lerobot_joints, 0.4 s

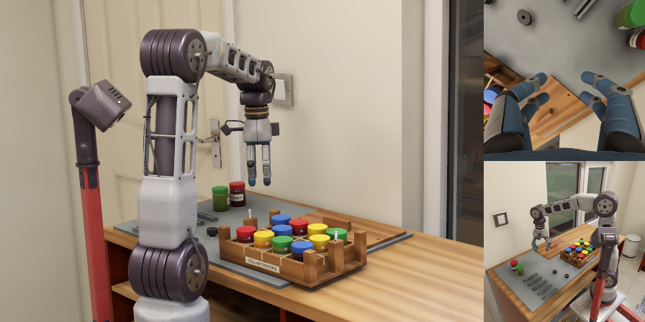R joints -28 4 105 -1 71 -23, 708 206 131, 0 -1 -100, 62 78 -1, 52, tips 18 -34 147, 18 34 147, -18 34 147, -18 -34 146. Torso joints 246. Base. Camera -418 -1314 601, 56 80 -22, 81 -58 -5
{"j1.pos": -28.1, "j2.pos": 4.4, "j3.pos": 104.6, "j4.pos": -0.5, "j5.pos": 71.2, "j6.pos": -23.2, "grip.pos": 41, "thumb_x.pos": 18.3, "thumb_y.pos": -33.9, "thumb_z.pos": 146.6, "index_x.pos": 18.4, "index_y.pos": 33.8, "index_z.pos": 146.7, "middle_x.pos": -18.4, "middle_y.pos": 34.1, "middle_z.pos": 146.8, "ring_x.pos": -18.4, "ring_y.pos": -34.4, "ring_z.pos": 146.3, "t1.pos": 245.8, "forward.pos": 0.0, "left.pos": 0.0, "turn_left.pos": 0.0}

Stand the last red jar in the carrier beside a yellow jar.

{"j1.pos": -35.8, "j2.pos": 14.3, "j3.pos": 92.5, "j4.pos": -0.2, "j5.pos": 72.8, "j6.pos": -28.3, "grip.pos": 41, "thumb_x.pos": 18.2, "thumb_y.pos": -34.2, "thumb_z.pos": 146.7, "index_x.pos": 18.4, "index_y.pos": 33.7, "index_z.pos": 146.7, "middle_x.pos": -18.4, "middle_y.pos": 34.9, "middle_z.pos": 146.4, "ring_x.pos": -18.4, "ring_y.pos": -34.4, "ring_z.pos": 146.4, "t1.pos": 245.8, "forward.pos": 0.2, "left.pos": 0.0, "turn_left.pos": 0.0}
